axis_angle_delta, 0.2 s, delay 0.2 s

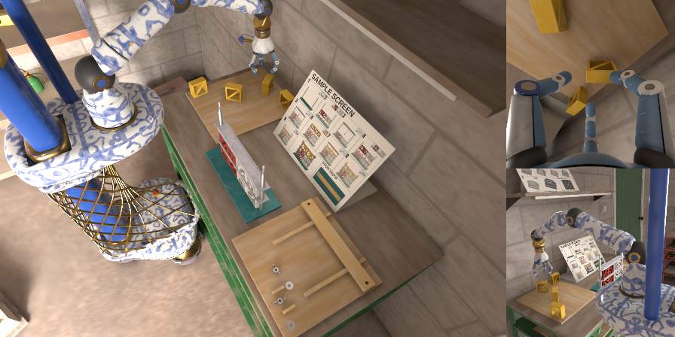R 672 35 149, 2 -5 -100, 98 21 1, 65, tips 0 -40 146, 35 20 146, -35 20 146. Base. Camera 105 -931 992, 28 51 -81, 88 -47 0

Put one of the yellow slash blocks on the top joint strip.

position: 1.9 0.4 -3.6; rotation: 0.01 -0.37 -0.93 2.7; gripper: 6.5; thumb: 0.0 0.0 0.0; index: 0.0 0.0 0.0; middle: 0.0 0.0 0.0
base: 0.0 0.0 0.0
